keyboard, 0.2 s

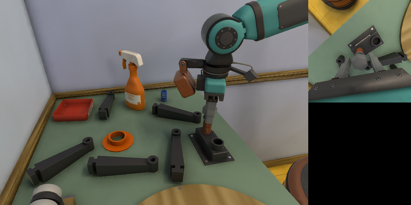R 158 322 489, 0 100 0, -20 0 -98, 54. Camera 424, 0 50 86, 100 1 0

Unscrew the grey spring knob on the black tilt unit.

> r1 e24
